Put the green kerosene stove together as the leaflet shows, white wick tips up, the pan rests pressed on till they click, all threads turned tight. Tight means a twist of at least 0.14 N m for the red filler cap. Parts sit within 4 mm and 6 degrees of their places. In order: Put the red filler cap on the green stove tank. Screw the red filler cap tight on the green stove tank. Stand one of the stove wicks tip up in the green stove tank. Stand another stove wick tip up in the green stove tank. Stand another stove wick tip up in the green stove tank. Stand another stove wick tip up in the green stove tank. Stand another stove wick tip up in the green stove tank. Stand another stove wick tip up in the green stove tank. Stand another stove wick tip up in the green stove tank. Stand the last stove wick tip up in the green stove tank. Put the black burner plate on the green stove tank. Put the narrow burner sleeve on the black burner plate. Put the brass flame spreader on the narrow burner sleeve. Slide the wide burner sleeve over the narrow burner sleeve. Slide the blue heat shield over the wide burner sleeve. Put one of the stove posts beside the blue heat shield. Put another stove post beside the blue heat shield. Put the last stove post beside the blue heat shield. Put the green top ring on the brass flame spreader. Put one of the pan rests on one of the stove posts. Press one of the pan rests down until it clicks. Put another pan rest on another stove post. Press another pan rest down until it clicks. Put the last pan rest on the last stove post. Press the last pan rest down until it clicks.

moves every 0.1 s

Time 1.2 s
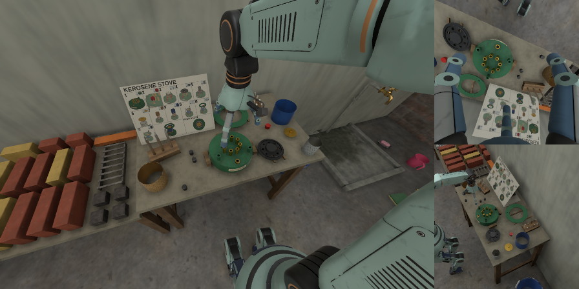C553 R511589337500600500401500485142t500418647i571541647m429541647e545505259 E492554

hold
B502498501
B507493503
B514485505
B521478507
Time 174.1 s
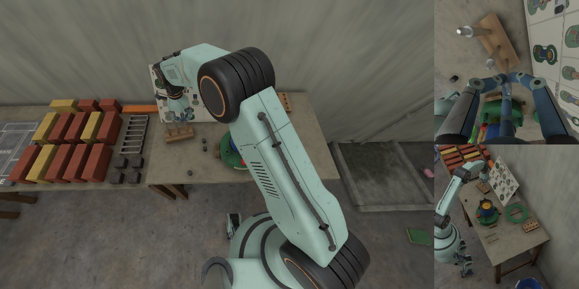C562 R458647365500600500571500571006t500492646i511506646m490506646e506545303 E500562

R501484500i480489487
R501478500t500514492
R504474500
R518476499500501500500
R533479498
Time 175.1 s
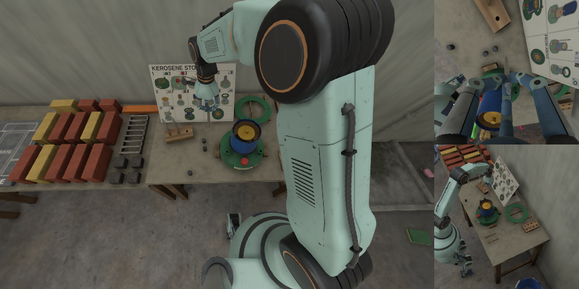C562 R491627363499600500573501568006t500492646i511505646m490506646e525524295 E500562

R554490497500501499500
R556490498500501499500
R555491498500502499500
R554494498
R549498497500501499500
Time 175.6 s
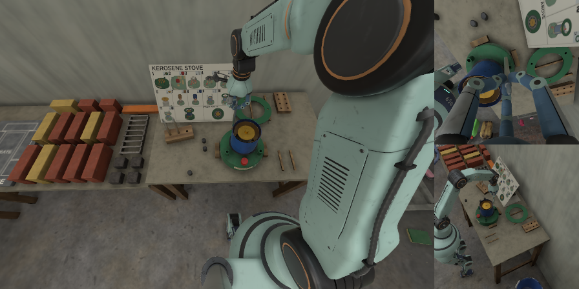C562 R521623362499600500575500566006t500492646i511505646m490506646e539516289 E500562

R536501498500501499500
R521504500
R509504500
Ri479490486m519490488
hold
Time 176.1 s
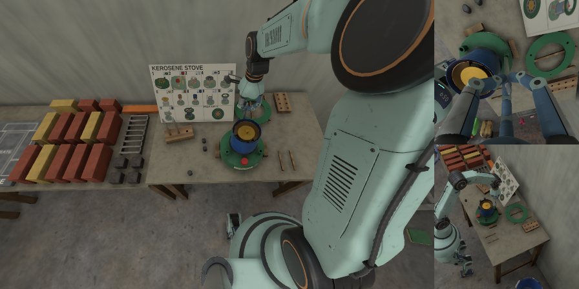C562 R529624361500600500575500566006t500492646i511506646m490506646e543515288 E500562

R500499500
R500500500
R499503499502500500500
R498506497503500499500
R499508498
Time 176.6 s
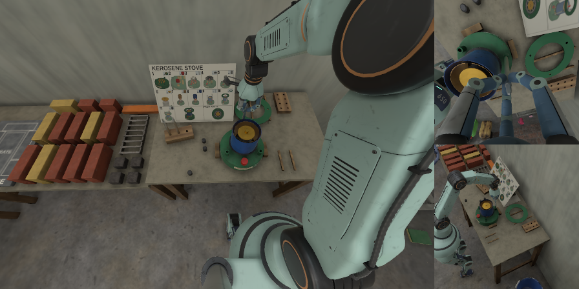C562 R529626361501600503575497566006t500492646i511506646m490506646e543515287 E500562

R500508500501500500500
R500506500
hold
hold
hold
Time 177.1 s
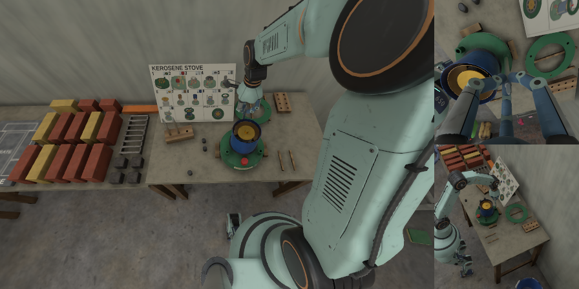C562 R528628361501600503575497566006t500492646i511506646m490506646e543515288 E500562

R500506501
R500512501
R500514500
R500514500t500510495i484492490m515493491
R500509500t500504498i494497497m505497497
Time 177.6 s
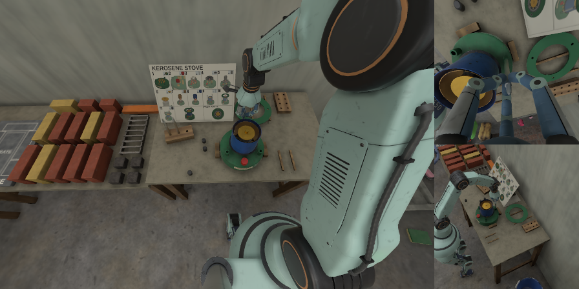C562 R528634361501600503575497566006t500491646i511506646m490506646e542517291 E500562

R500503500t500499500i501501500m499500500
Rt500497500i503502500m497501500
R500501500t500495500i504502500m496502500
Rt500488500i508505500m492505500
Rt500490500i506504500m494504500
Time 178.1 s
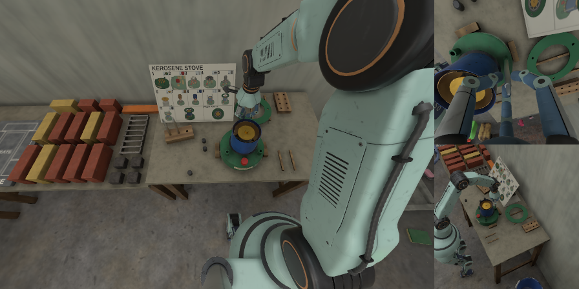C562 R528634361501600503575497566021t500482646i517509646m483509646e542517291 E500562

Ri503502500
R500499500
R500492500
R500484500
R500475500
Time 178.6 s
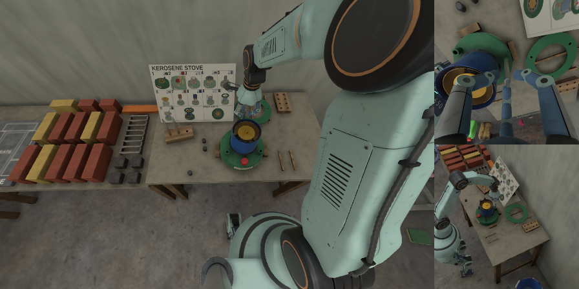C562 R528630361501600504575497566027t500478646i519510646m481511646e542516290 E500562

R497470500
R483475499500498500500
R467485500499495500500
R454494501499493500500
R447500501499492500500
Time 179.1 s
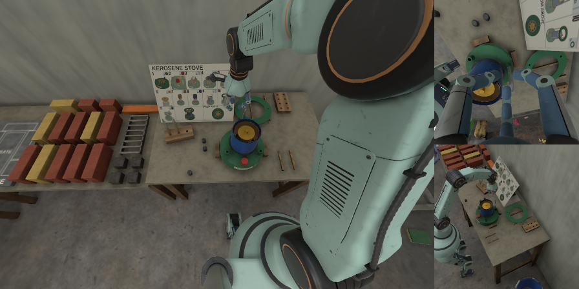C562 R516620361501600503571497570027t500478646i519510646m481511646e539515286 E500562

R444504501499492500500
R445506501499492500500
R445507501500492501500
R445508501500492501500
R445510501499493501500
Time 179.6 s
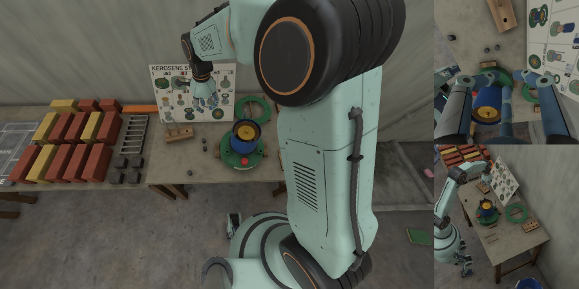C562 R483624361501600502558498581027t500478646i519510646m481511646e525522292 E500562

R446511500499493501500
R446512501500492501500
R447513501500492501500
R449514501500492501500
R453515500500493501500
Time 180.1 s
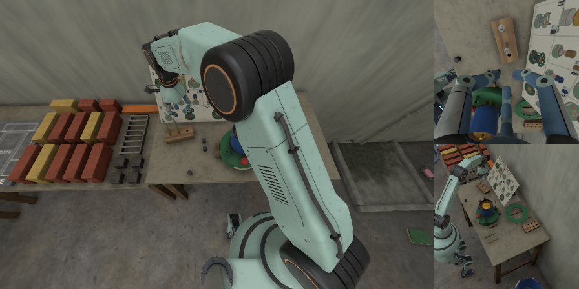C562 R454631362500600501546499589027t500478646i519510646m481511646e508536298 E500562

R466514500500495501500
R482511501500497501500
R493506500
R498502500
R500500500500500500500
hold
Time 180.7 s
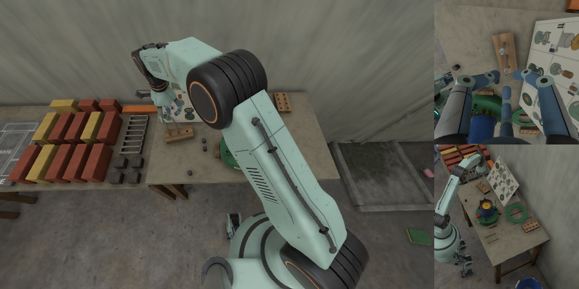C562 R447635362500600500543500590027t500478646i519510646m481511646e502544300 E500562

hold
R500506500
R500513501500499500500
R500521501
R500526500t500504500i496498500m503498500
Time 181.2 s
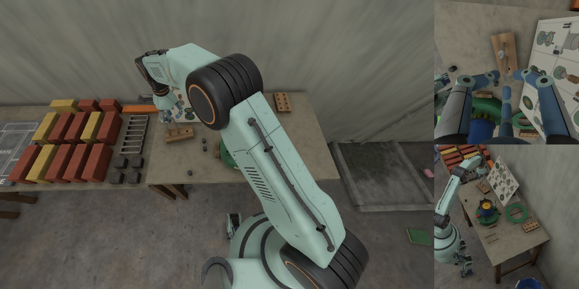C562 R447642362500600500542500591027t500478646i518510646m481511646e501546301 E500562

R500522500
R501515500t500504500i496498500
R501508500t500504500i496498500m503498500
Rt500504500i496498500m503498500
Rt500504500i496498500m503498500
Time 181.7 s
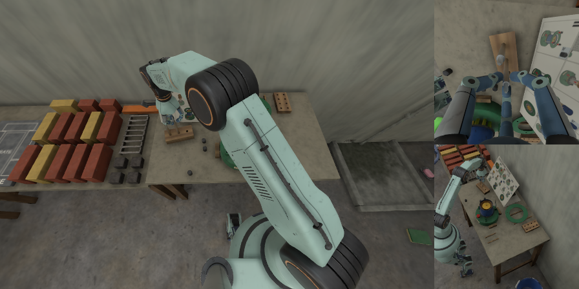C562 R447648362500600500542500591015t500485646i513507647m485508646e500549302 E500562

Rt500504500i496498500m504498500
Rt500504500i496498500
Rt500504500i495497500m504498500
Rt500502499i496498498m503498499
Rt500507496i489493493m511494494
R500499500t500513492i482490487m518490488
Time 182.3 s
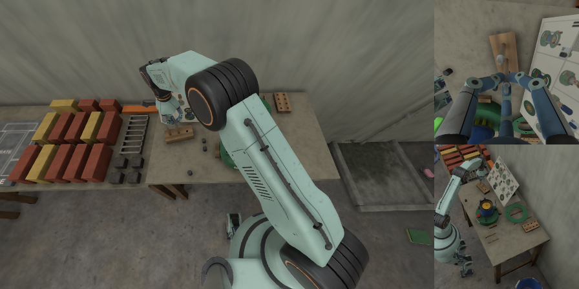C562 R447648362500600500542500591008t500488646i509505647m488507647e500549302 E500562

R500493500t500515491i481489486m520489487
R500485500
R501475500500499500500
R504468498500497500500
R515465494500492500500
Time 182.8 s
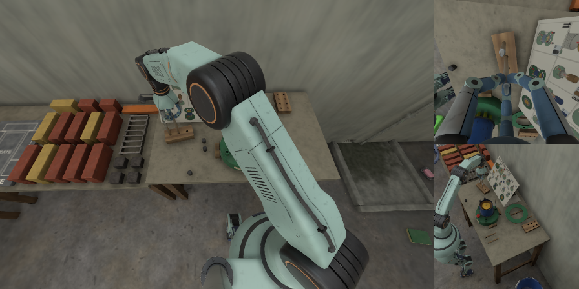C562 R447640362500600500541500591006t500490645i508505646m489506646e502544300 E500562

R528464491500487499500
R536465489500484499500
R540466487499483500500
R542469485499484500500
R545470485500484499500
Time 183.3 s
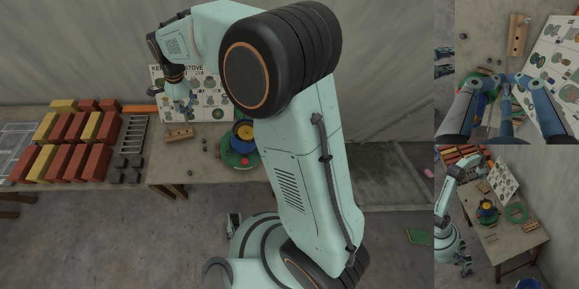C562 R466619355499600500513500599006t500490645i508505646m489506646e517525291 E500562

R546472485500483499500
R545474485499484500500
R546475485499484500500
R546476485500483499500
R547477485500483499500
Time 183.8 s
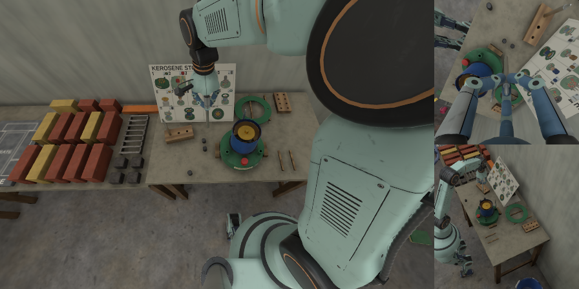C562 R491605347499600501482499598006t500490645i508505646m489506646e533510277 E500562

R547479485499484499500
R549481484499484499500
R549483484500484499500
R549486484500484499500
R550489484500484499500
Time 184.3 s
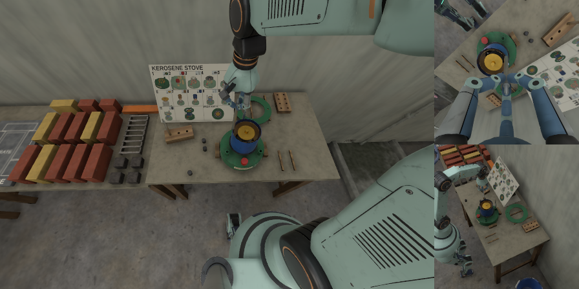C562 R518595339499600501453499588006t500490645i508505646m489506646e546503261 E500562

R550494484500484499500
R551500483500483499500
R549511484499483499500
R545522486499484499500
R533535491500484499500
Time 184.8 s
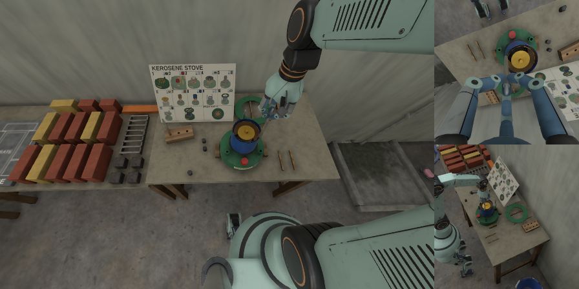C562 R544599330499600500428499570006t500490645i508505646m489506646e550500250 E500562

R521545494500485499500
R511549497500489499500t500513493i482491488m519489487
R503546500500495499500
R500535500
R500522500
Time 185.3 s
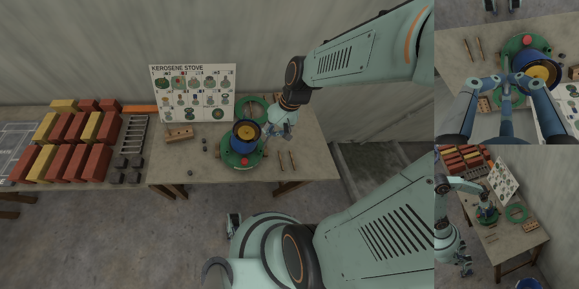C562 R550622328500600500418500557006t500490645i508505646m489506646e551503261 E500562

R500509500
R500502500
R500500500
hold
R500500500
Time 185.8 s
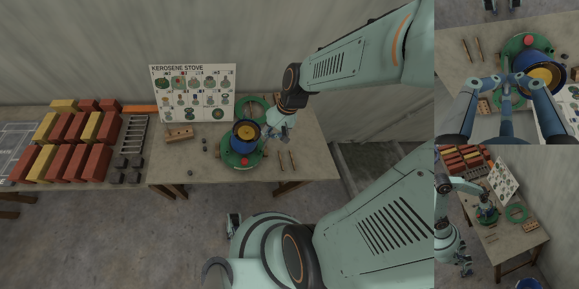C562 R550624328500600500418500557006t500490646i508505646m489506646e551503263 E500562

R499503498501500500500
R499506496502500501500
R499507497502500501500
R500507499
R500505500
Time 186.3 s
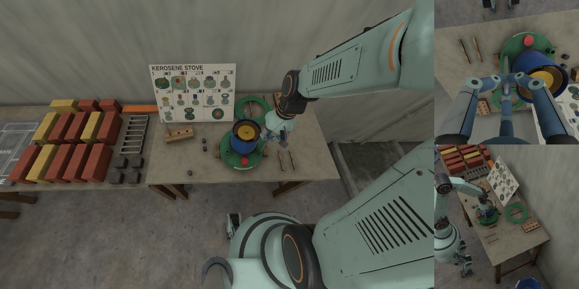C562 R549627327499600503418498557006t500490645i508505646m489506646e551503264 E500562

hold
hold
hold
R500506500
R500512500
R500515500
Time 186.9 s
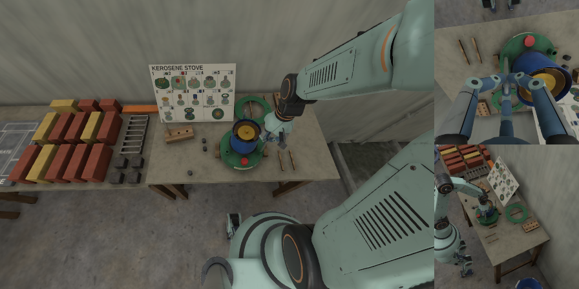C562 R549630327499600502418498557006t500490645i508505646m489506646e551504266 E500562

R500513500t500510495i486493492m515491491
R500508500t500503498i495497497m505497497
R500503500t500499500i501501500m499501500
R500502500t500497500i503502500m497502500
Rt500495500i504502500m496502500
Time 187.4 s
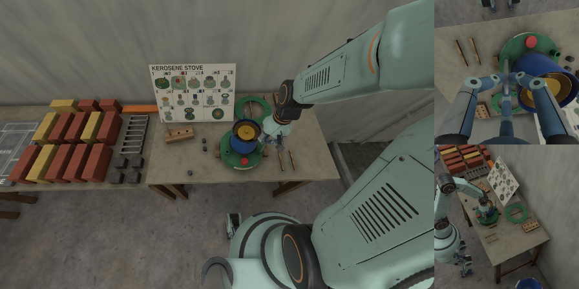C562 R549634327499600503418498557010t500488646i510506646m487507646e550505269 E500562

Rt500491500i510505500m493504500
Ri508505500m495503500
Rt500495501
Ri502501501m500501501
hold
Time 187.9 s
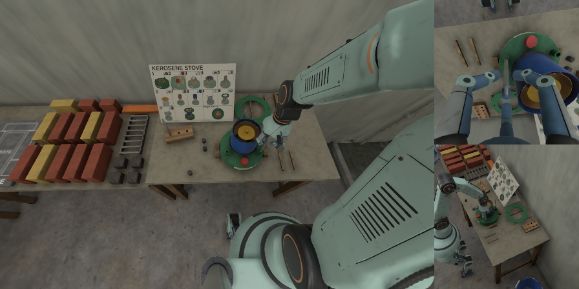C562 R549634327499600502418498557027t500479646i518511646m481511646e550505269 E500562

hold
hold
hold
hold
hold
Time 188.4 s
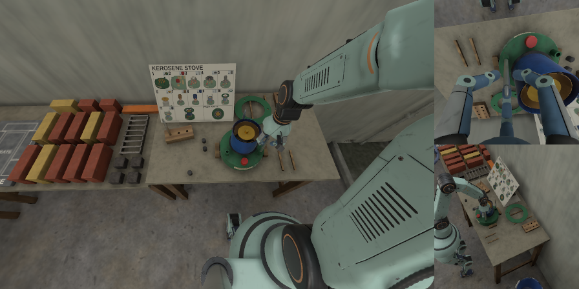C562 R549634327499600502418498557027t500478647i519511647m482511647e550505269 E500562

R500492500
R500484500
R500475500
R497471500
R485475504
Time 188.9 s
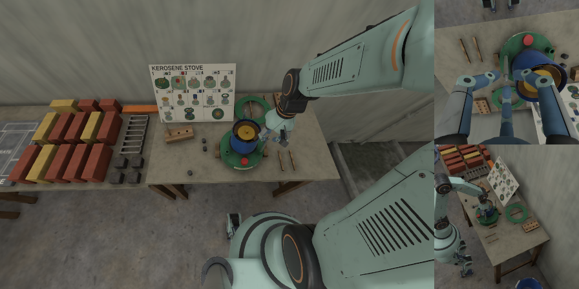C562 R549625327499600503418498557027t500478647i519511647m482511647e550503261 E500562

R471484508
R457491513
R450496514
R446499515
R447501515
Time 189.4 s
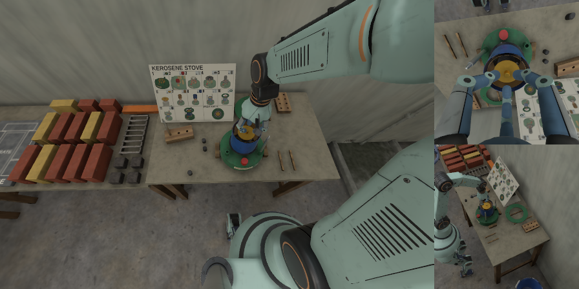C562 R526620334500600502418499557027t500478647i519511647m482511647e546504265 E500562

R446502515499500501500
R447503515
R446504515
R446505515
R446506515
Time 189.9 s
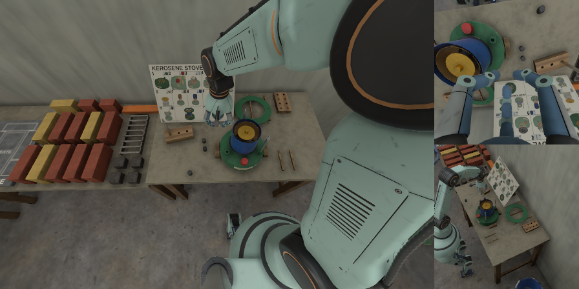C562 R497621342500600501418499557027t500478647i519511647m482511647e534511278 E500562

R447506516
R447506516
R447507515
R447508515500500500500
R446509515
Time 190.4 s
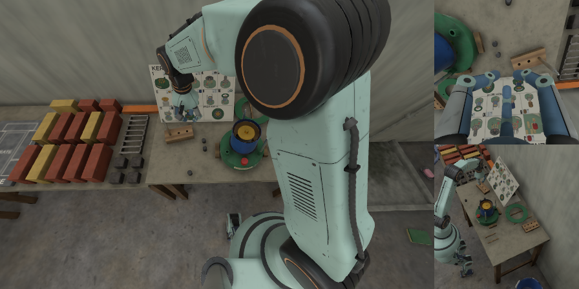C562 R468625350500600501418500558027t500478647i519511647m482511647e517523289 E500562

R446511515500500501500
R448512515
R450514515500499501500
R456515513
R468515509
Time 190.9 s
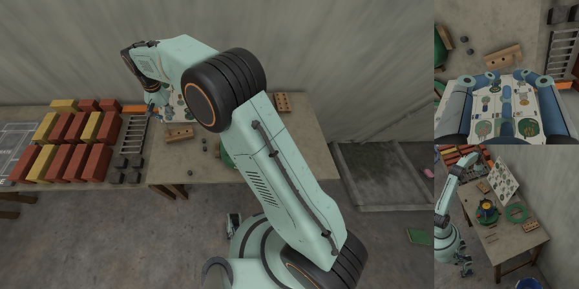C562 R441632358500600500418500557027t500478647i519511647m482511647e499544298 E500562

R482512505
R494506502
R499502501
hold
hold
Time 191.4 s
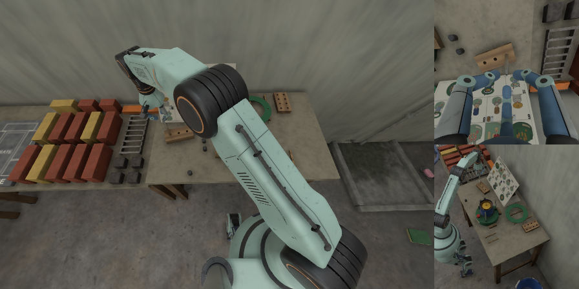C562 R436635359500600501418499557027t500478647i519511647m482511647e496549299 E500562

R500505500500501500500
R499512500499501499500
R499520500
R500525500500500500500t500505500i495497500m505497500
R501523500
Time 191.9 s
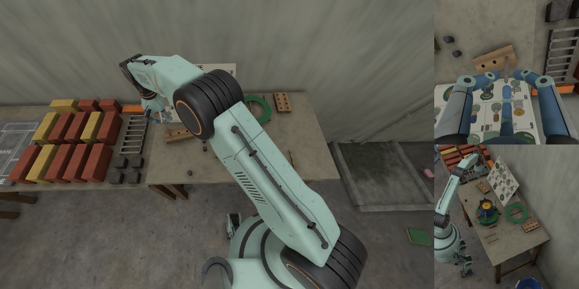C562 R436643359501600500418501558025t500479647i518510647m483511647e494553300 E500562

R500516500t500505500i494497500m505497500
R500508500t500505500i494497500m505496500
Rt500505500i494497500m505497500
Rt500505500i494497499m505497499
Ri496498499m506497499
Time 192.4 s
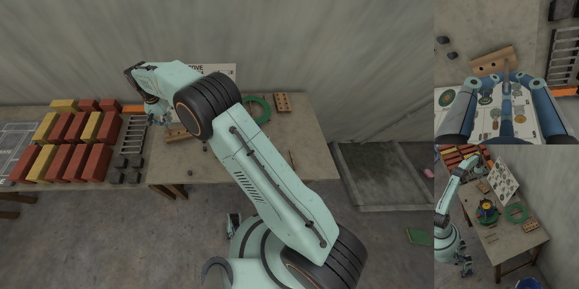C562 R436648359500600500418500558009t500487647i511506648m489506648e494555301 E500562

Rt500506497i491495495m508495495
Rt500511493i484490489m516491490
Rt500516490i478487484m521488485
Ri479488485
R500498500i480488486
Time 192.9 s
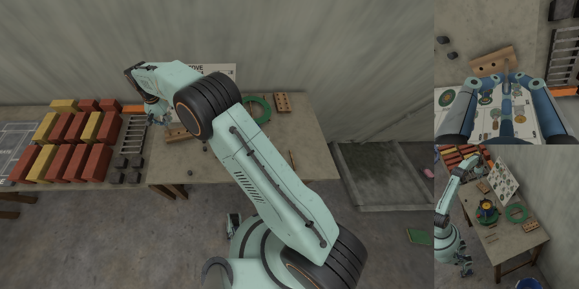C562 R436648359500600500418500558006t500488646i509505647m491505647e494555301 E500562

R500492500
R500485500
R501479499
R503475498
R515477494
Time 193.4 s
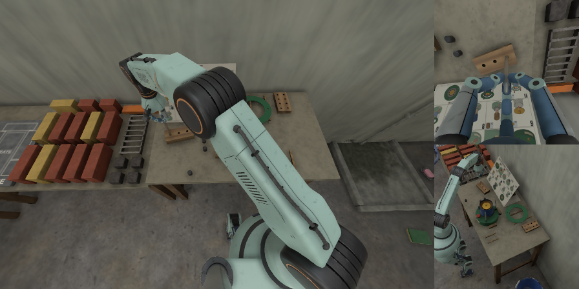C562 R436640359500600500418500558006t500488646i509505647m491505647e495550299 E500562

R528481488
R540483483
R547484480
R550486479
R549488479
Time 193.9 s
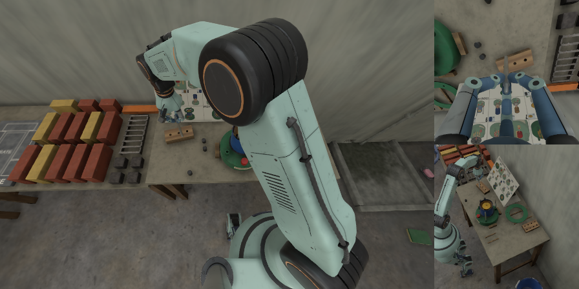C562 R455631351500600501418499558006t500488646i509505647m491505647e510529292 E500562

R549489478
R550489478
R550490479
R550491479
R549492479
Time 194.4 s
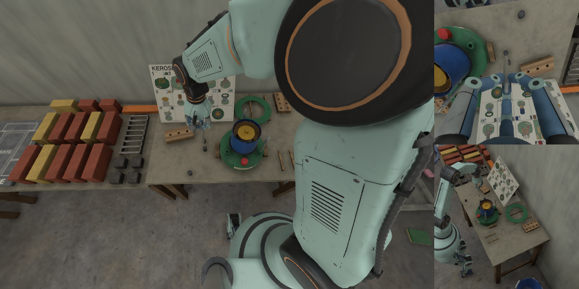C562 R485625338500600501418499558006t500488646i509505647m491505647e528513279 E500562

R549494479
R548496480
R544498481
R533502486
R519504493
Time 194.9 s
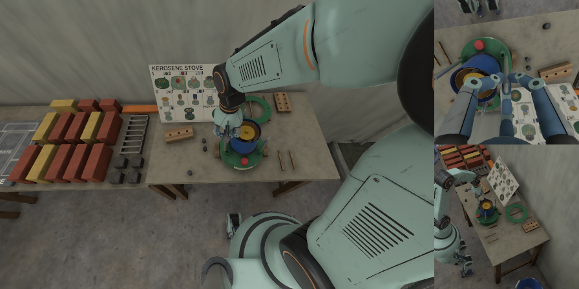C562 R507623328500600500418499558006t500488646i509505647m491505647e540505268 E500562

R508503497
hold
hold
R499504500501500500500
R499508500
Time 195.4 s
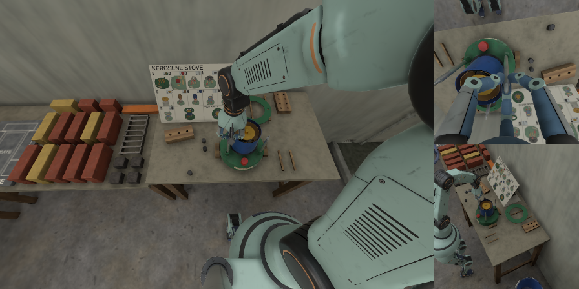C562 R510624327500600501418500558006t500488646i509505647m491505647e541505267 E500562

R500509500501500501500
R500507501
R500504500
Ri481487486m519488486
hold
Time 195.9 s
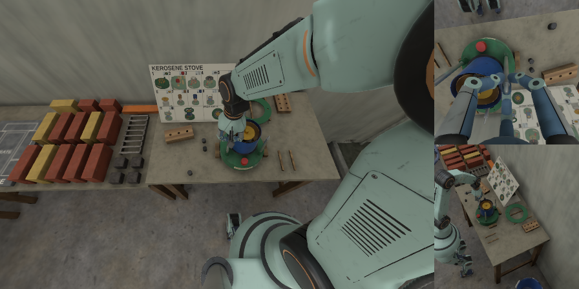C562 R510628327499600501418498558006t500488646i509505647m491505646e540506269 E500562

hold
R500506501
R500512501
R500515500
R500514500t500512494i485490490m515491490
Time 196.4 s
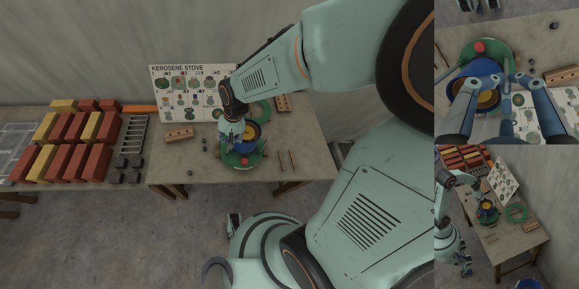C562 R510632327499600501418498558006t500488646i509505647m491505646e539507272 E500562

R500509500t500504498i495497497m505497497
R500503500t500499500i501500500m499500500
R500501499t500497500i503501500m497501500
Rt500495500i504502500m496502500
R500501500t500490500i509506500m491505500
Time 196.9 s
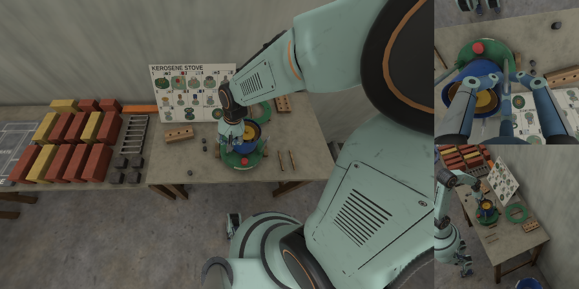C562 R510634327499600502418498558011t500485646i511506647m489506647e538508273 E500562

Rt500493500i508505500m493505500
Rt500497500i505503500m495503500
hold
hold
hold
